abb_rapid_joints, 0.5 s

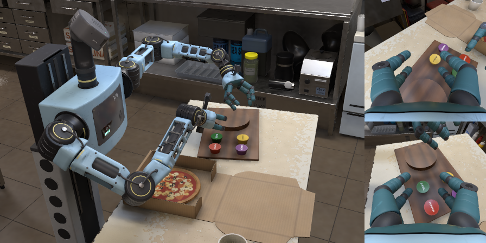R joints 55 0 -63 96 53 -59 91, 415 244 120, 17 81 -56, 98 -20 0, 55, tips 19 -36 131, 19 36 131, -19 36 131, -19 -36 131. L joints 84 98 -86 105 -47 48 -145, 495 373 143, 58 -59 -57, -71 -71 1, 55, tips 19 36 131, 19 -36 131, -19 -37 131, -19 36 131. Torso joints 567. Base. Camera 805 -1103 961, -31 80 -51, 94 33 -5
T_ROB_R: MoveAbsJ [54.9,-0.3,-63.1,96.1,52.8,-59.5,91.1], vmax, fine, tool0;
T_ROB_R: g_MoveTo 55.2;
T_ROB_R: Set_thumb [18.6,-35.9,131.1];
T_ROB_R: Set_index [18.6,35.5,131.4];
T_ROB_R: Set_middle [-18.6,35.6,130.8];
T_ROB_R: Set_ring [-18.6,-36.1,131.3];
T_ROB_L: MoveAbsJ [84.1,97.8,-85.8,105.3,-46.8,48.1,-144.8], vmax, fine, tool0;
T_ROB_L: g_MoveTo 55.3;
T_ROB_L: Set_thumb [18.6,35.8,131.1];
T_ROB_L: Set_index [18.6,-35.7,131.1];
T_ROB_L: Set_middle [-18.6,-36.8,130.8];
T_ROB_L: Set_ring [-18.6,36.2,130.6];
Set_torso [567.2];
Set_base [0.0,0.0,0.0];

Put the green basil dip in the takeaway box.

T_ROB_R: MoveAbsJ [54.1,-1.9,-64.8,93.3,53.5,-56.1,88.3], vmax, fine, tool0;
T_ROB_R: g_MoveTo 55.5;
T_ROB_R: Set_thumb [18.6,-36.1,131.1];
T_ROB_R: Set_index [18.6,35.9,131.4];
T_ROB_R: Set_middle [-18.6,35.9,131.2];
T_ROB_R: Set_ring [-18.6,-36.5,131.3];
T_ROB_L: MoveAbsJ [85.2,97.8,-86.6,101.5,-43.5,49.9,-149.7], vmax, fine, tool0;
T_ROB_L: g_MoveTo 55.2;
T_ROB_L: Set_thumb [18.6,36.0,131.1];
T_ROB_L: Set_middle [-18.6,-36.9,130.8];
T_ROB_L: Set_ring [-18.6,36.5,130.7];
Set_torso [564.1];
Set_base [-0.1,0.1,0.0];
